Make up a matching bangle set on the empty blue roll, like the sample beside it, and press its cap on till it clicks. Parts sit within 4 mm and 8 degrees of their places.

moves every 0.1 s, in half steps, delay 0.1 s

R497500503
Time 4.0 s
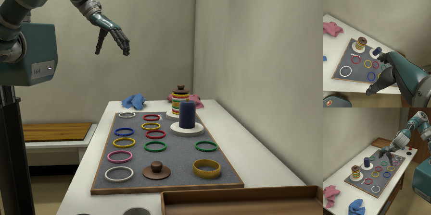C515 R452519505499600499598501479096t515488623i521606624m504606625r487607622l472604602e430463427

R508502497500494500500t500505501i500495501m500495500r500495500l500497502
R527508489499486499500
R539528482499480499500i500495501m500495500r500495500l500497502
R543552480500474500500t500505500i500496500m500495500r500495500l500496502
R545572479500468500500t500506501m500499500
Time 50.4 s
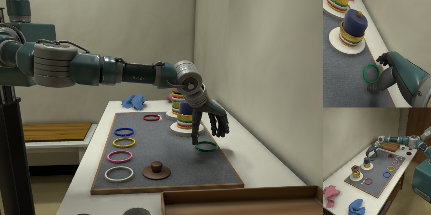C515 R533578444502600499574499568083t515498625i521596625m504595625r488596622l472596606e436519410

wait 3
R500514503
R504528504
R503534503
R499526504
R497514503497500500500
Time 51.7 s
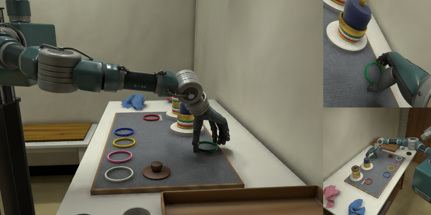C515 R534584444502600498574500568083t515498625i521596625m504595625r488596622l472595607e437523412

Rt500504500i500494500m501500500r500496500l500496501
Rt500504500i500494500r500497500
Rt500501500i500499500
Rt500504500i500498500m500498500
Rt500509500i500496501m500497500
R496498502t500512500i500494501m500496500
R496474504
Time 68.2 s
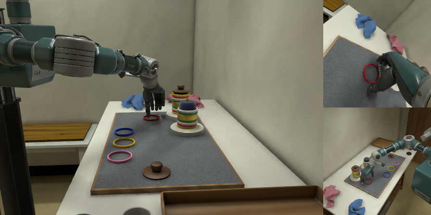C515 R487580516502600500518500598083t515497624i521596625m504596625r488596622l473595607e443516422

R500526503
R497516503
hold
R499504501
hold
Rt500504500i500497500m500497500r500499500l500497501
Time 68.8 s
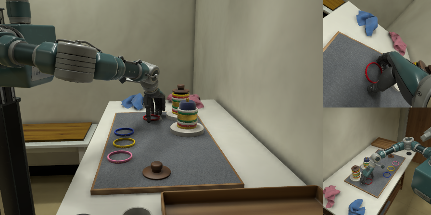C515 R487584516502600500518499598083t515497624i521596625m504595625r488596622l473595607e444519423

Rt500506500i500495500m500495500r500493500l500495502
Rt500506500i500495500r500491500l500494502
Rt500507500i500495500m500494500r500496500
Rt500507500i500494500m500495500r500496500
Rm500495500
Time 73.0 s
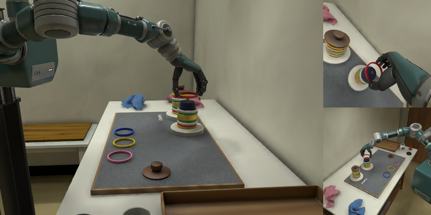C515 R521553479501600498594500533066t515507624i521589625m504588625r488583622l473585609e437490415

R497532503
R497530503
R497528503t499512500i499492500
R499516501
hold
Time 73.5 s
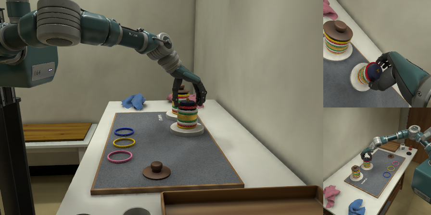C515 R520561479501600498594500533066t515507624i521589625m504588625r488583622l473585609e438495415

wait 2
R499500501t501506500i500496500m500498500
R499502501t501500500i500500501m500499500
R497500503t500499500i500501500m500501500r500501500l500501500
R497492503t500499500i500502500m500502500r500502500l500502500e500492503
R497464503t499498500i500502500m500503500r500503500l501500500e496480502
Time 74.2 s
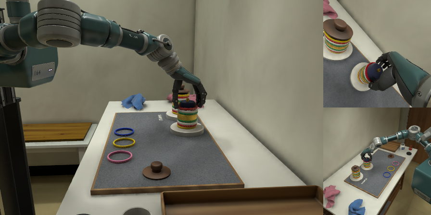C515 R520562479501600498594500533068t514506625i521590626m504588625r488583622l473585609e438496415

R496436502t500497500i500503500m500503500r500504500l501500500e490474496
R480424492500502500500t500493500i500505500m500506500r500511500l500510497e480466484
R460434482500504500500l499511497e468462470
R435476467500508500500e457476452
R419522458500510500500t501498500e453494442
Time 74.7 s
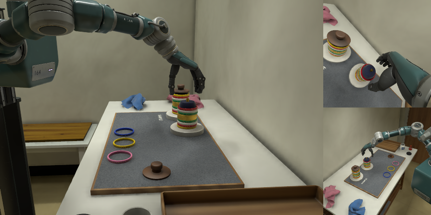C515 R517548477502600498595499531081t514499625i521595626m504595625r488594622l473594607e434487412

R413546452500510500500
R414550455500510500500
R412550456499510501500
R412550456500510503500
R411550455501510501500e440526447
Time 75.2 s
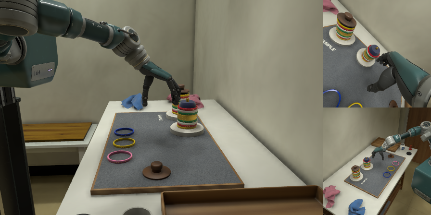C515 R494558464502600498597499522083t515497625i521596626m504596625r488596622l472597606e420489396

R412552454500510500500
R414552455499510501500
R419552458499510501500
R444552472499508501500
R471548487
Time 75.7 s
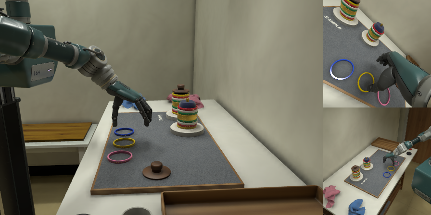C515 R471571452501600498599499513083t515497625i521596626m504596625r488596622l472597606e403498383

R491530497
R499510501
Re499492499
hold
hold
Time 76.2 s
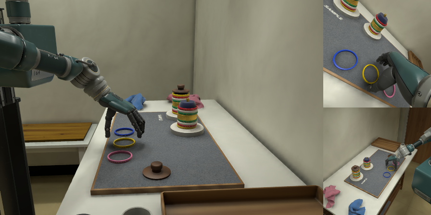C515 R468578450501600498599500511083t515497625i521596626m504596625r488596622l472597606e401502381

hold
hold
R497514503
R497530503
R499534501
R499526501
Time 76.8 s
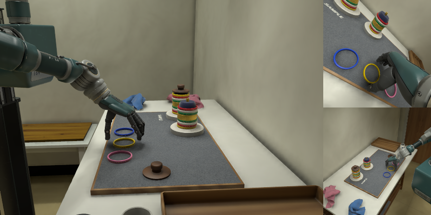C515 R468581450501600498599500511083t515497625i521596626m504596625r488596622l472597606e402503381

R499514501
hold
Rt500501500
hold
Rt500502500i500498500m500497500r500499499l500498501
Rt500508500i500493500m500495500r500493499l500496502
Rt500511500i500490500r500491500
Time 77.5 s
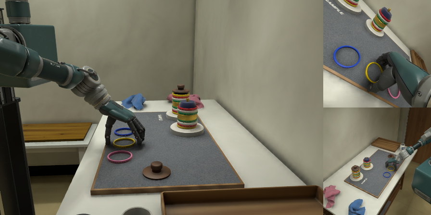C515 R468584450501600498599500511083t515497624i521595626m504595625r488595622l472596607e403505382

Rt500506500i500496500m500495500r500494500l500496502
R499502501t500506500i500496500m500495500r500496500l500497501
Rt500503500i500501500m500499500l500496501
Rt500507501i500498500
Rt501512501i500495500m500499500
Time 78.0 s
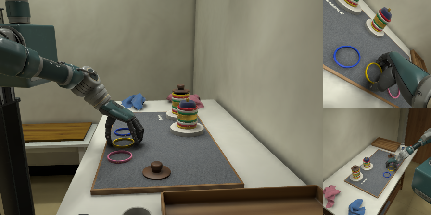C515 R468584450500600498599500511071t515502624i521588626m504589625r488586621l473587610e403505382

R499498501t501515500i500493500m500497500
R503476503r500497500l499500499
R510450507500500497500i500493500l499500499
R530434520500496497500i500490500m500497500r500496500l499500499e513460512
R551432534500492500500l499502498e533454523
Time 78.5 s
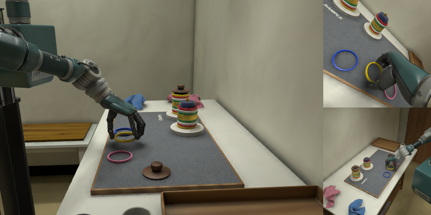C515 R469578451501600498599499512066t515507624i521588625m504588625r488584621l473582611e403503382

R567434540500490500500e545454534
R571440541500492500500
R569440543501492499500
R569440543501492499500
R568440541499490499500
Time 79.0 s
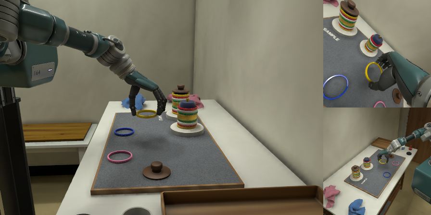C515 R487561461501600499598499520066t515507624i522588626m504587625r488582621l472584609e414491391

R571444541499490499500
R574452544500490500500e547480552
R578466548500490500500e552490556
R581482548501492499500e554504559
R578498545501492499500
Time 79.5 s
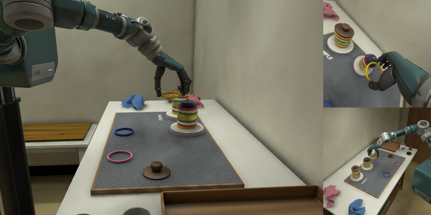C515 R508549472501600498596500529066t515507624i522588626m504587625r488582621l472584609e427486404

R562506536500492497500
R542508525499494499500
R520502513
hold
hold
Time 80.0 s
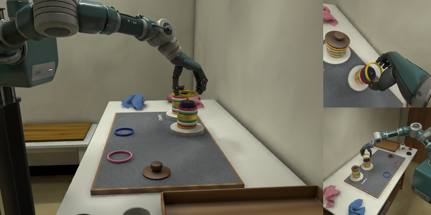C515 R521550479501600498594499533065t515507624i522588626m504587625r488582621l472584609e437489415

hold
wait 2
Rt499510500i499491500m501498500
R497500503
hold
hold
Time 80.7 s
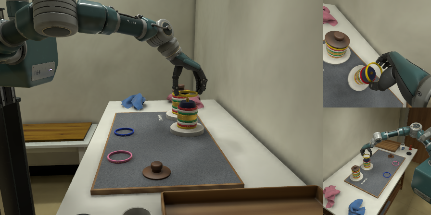C515 R520550479502600498594499533066t514507624i521587626m504587625r488582621l472584609e437489415

R497514503t502511500
R499528504
R499532504
R500528503
R497524503
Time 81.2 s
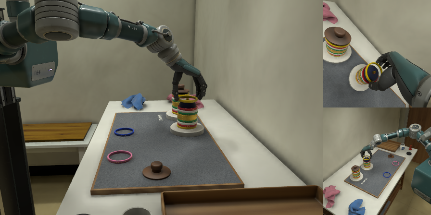C515 R521556479501600498594499533066t515506624i521587626m504587625r488582621l472584609e437492415

R497520503e503506503
R497512503
hold
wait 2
R499500501t500506500i500496500m500499500
R499502501t501500500i500499500m500499500
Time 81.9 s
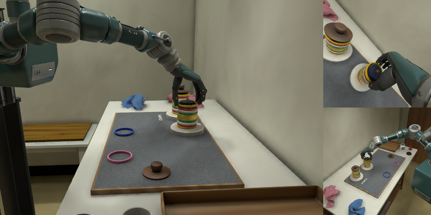C515 R520559479502600498594499533066t515506624i521587626m504587625r488582621l472584609e438493416

R499500501t500499500i500501500m500501500r500501500l500501500
R499492501t500498500i500502500m500502500r500502500l500502500
R497464503t500498500i500503500m500503500r500503500l500503500
R496440496t500497500i500503500m500504500r500504500l500503500
R485448464500506500500t500496500i500503500m500504500r500509500l500507499
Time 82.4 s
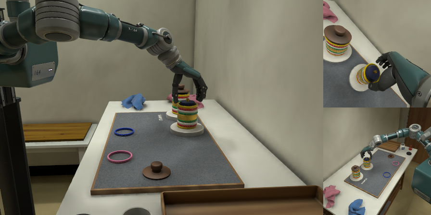C515 R521555479502600498594499533071t515504624i521590626m504590625r488584621l472587609e438492415

R472472427500514500500m500503500r500509500l500507498e459480451
R466502405500518500500e451490441
R465520402500518500500i500501500e453508439
R467530404500518500500l501501500e451514441
R465532402499520501500l501500500e450516445
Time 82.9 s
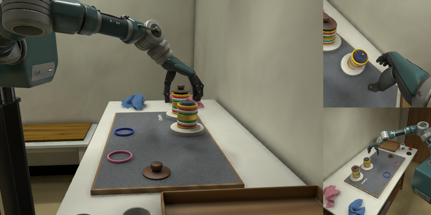C515 R513553458502600498598499520078t515500624i521593626m504593625r488593621l472595607e427489403

R464528404499520501500e447516448
R464530404500518500500e444516451
R465530402500518500500
R465530402499518501500
R464530401499518501500
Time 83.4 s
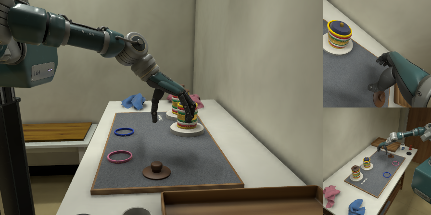C515 R504561431501600498600499503078t515500624i521593626m504593625r488593621l473594607e412493389

R464530404500518500500e446522467
R466530405500520500500e449518472
R470530415500520500500e455518478
R478538441
R488540472
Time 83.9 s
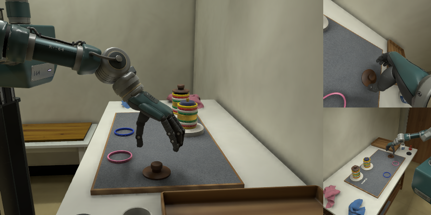C515 R496570406501600499599499486078t515500624i521593626m504593625r488593621l473594607e398498380

R494528492497500500500
hold
hold
hold
hold
hold
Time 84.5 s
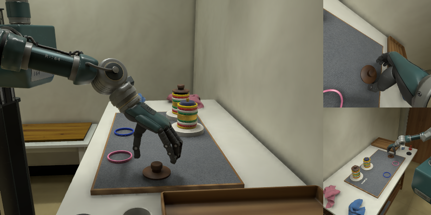C515 R495575404501600498599499486078t515500624i521593626m504593625r488593621l473594607e396501379

hold
R500510503t500506500i500495500m500495500r500494500l500489502
R500520503t500511500i500489500m500489500r500488500
R499524501t500512500i500489500m500488500r500488500
R499522501t500511500i500489500m500488500r500489500l500494500
R497522503t500502500i500499500m500499500r500495500l500497500
R497518503t500506500i500497500m500499500r500496500l500496500
